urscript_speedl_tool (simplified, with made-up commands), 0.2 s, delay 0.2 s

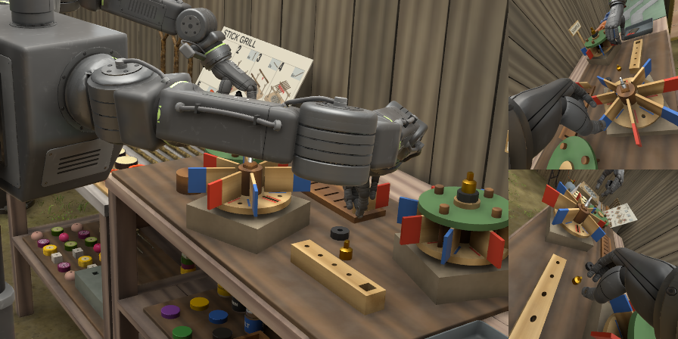R 189 567 1312, -1 100 5, -26 -5 97, 19, tips 13 24 104, 18 55 106, 4 55 106, -11 55 102, -23 57 92. L -19 506 1583, -4 98 -17, -97 0 25, 17, tips 13 -19 105, 13 -60 105, 6 -37 62, -8 -34 55, -17 -33 50. Base. Camera 705, 1 36 93, 100 -3 0

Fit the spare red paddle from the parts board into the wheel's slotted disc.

right: speedl(in_tool([-0.159, 0.211, 0.008, 0.03, -0.13, -0.46]), a=5)
right: rq_move(195)
right: set_thumb([0.000, 0.000, 0.000])
right: set_index([0.000, 0.000, 0.000])
right: set_middle([0.000, 0.000, 0.000])
right: set_ring([0.000, 0.000, 0.000])
right: set_little([0.000, 0.000, 0.000])
left: speedl(in_tool([0.000, 0.002, -0.001, 0.00, 0.00, 0.00]), a=5)
left: rq_move(202)
left: set_thumb([0.000, 0.000, 0.000])
left: set_index([0.000, 0.000, 0.000])
left: set_middle([0.000, 0.000, 0.000])
left: set_ring([0.000, 0.000, 0.000])
left: set_little([0.000, 0.000, 0.000])
set_base([0.000, 0.000, 0.00])
